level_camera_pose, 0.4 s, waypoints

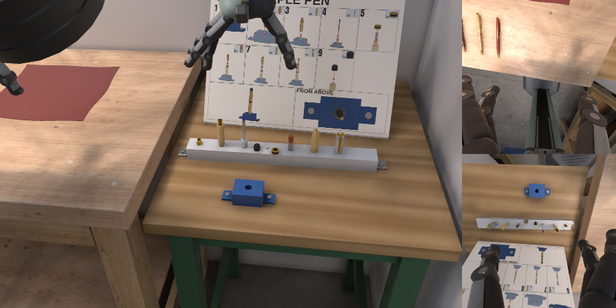R 17 353 727, 0 100 -1, -100 0 5, 126, tips 0 -76 145, 23 102 129, 0 74 147, -23 102 129. L -431 329 625, 0 100 -1, 100 0 -5, 126, tips 0 76 145, 23 -102 129, 0 -74 147, -23 -102 129. Base. Camera 1405, -2 61 79, 100 4 0
R504588432500600499400500505126t500500500i500500500m500500500r500500500 L392582406500600499600500495126t500500500i500500500m500500500r500500500 B500500500

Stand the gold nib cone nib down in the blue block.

R504588431500600500400500505126 L392582405500600500600500495126 B538520569
